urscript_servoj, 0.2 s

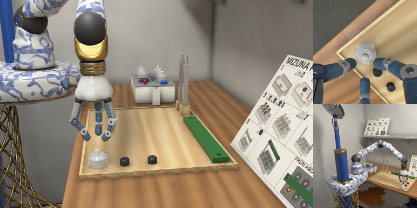R joints 40 57 -40 84 42 55 -115, 285 -493 94, 1 -1 -100, 93 38 0, 32, tips 0 -24 146, 21 12 146, -21 12 147. Torso joints 586. Base. Camera 315 -1283 394, 14 95 -28, 99 -15 0
servoj([0.7067, 0.9876, -0.7024, 1.4619, 0.7271, 0.9549, -1.9988])
rq_move(197)
set_thumb([0.000, -0.024, 0.146])
set_index([0.021, 0.012, 0.146])
set_middle([-0.021, 0.012, 0.147])
set_torso([0.586])
set_base([0.000, 0.000, 0.0000])

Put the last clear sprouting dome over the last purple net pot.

servoj([0.7124, 1.0038, -0.6769, 1.4920, 0.7504, 0.8900, -2.0215])
